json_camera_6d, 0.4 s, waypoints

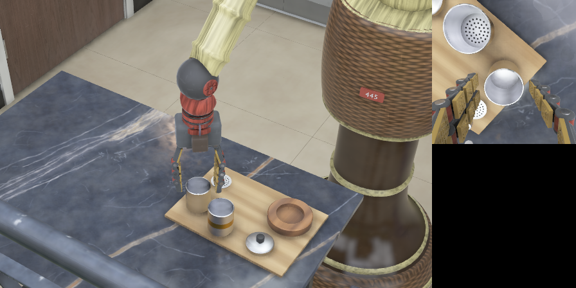R -39 82 1572, -1 75 66, -99 7 -11, 71. Camera 1167, 2 -76 -65
{"arm": {"position": [-0.039, 0.082, 1.572], "rotation": [0.129, 0.653, -0.746, -0.992, 0.075, -0.105], "gripper": 0.071}}

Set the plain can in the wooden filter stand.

{"arm": {"position": [-0.039, 0.097, 1.584], "rotation": [0.129, 0.652, -0.747, -0.992, 0.074, -0.107], "gripper": 0.069}}
